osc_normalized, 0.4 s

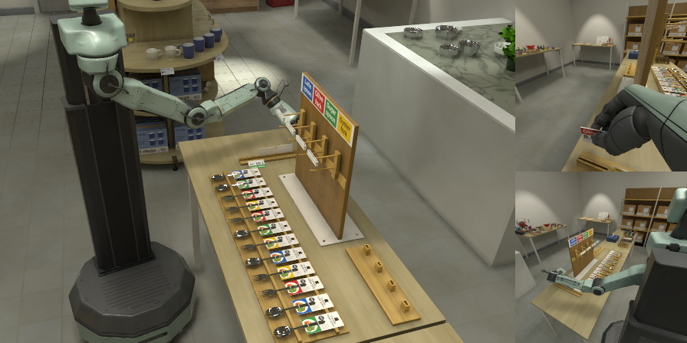R 155 798 129, 15 56 -81, 99 -15 8, 0, tips 19 48 148, 31 63 150, 8 65 149, -14 51 67. Base. Camera 1784 -286 1201, -74 39 -55, 46 89 2

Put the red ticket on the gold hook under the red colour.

[0.096, -0.179, 0.335, 0.004, -0.028, 0.154, 1.00, 0.000, 0.010, -0.004, -0.001, -0.006, -0.005, 0.002, -0.007, -0.003, 0.000, 0.000, 0.000, 0.000, 0.000, 0.000]
